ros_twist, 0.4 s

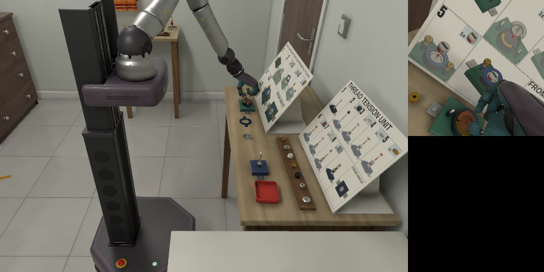R 503 306 875, 0 0 -100, 100 2 0, 6, tips 17 32 106, 18 62 108, 6 43 74, -10 40 66, -22 39 60. Base. Camera 306 -1030 1563, -1 82 -57, 100 1 1

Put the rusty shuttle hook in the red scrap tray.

twist: {linear: {x: 0.000, y: 0.000, z: -0.046}, angular: {x: 0.00, y: 0.00, z: 0.00}}
gripper: {position: 0.006}
thumb: {thumb_x: 0.000, thumb_y: 0.000, thumb_z: 0.000}
index: {index_x: 0.000, index_y: 0.000, index_z: 0.000}
middle: {middle_x: 0.000, middle_y: 0.000, middle_z: 0.000}
ring: {ring_x: 0.000, ring_y: 0.000, ring_z: 0.000}
little: {little_x: 0.000, little_y: 0.000, little_z: 0.000}
cmd_vel: {linear: {x: 0.000, y: 0.000}, angular: {z: 0.000}}
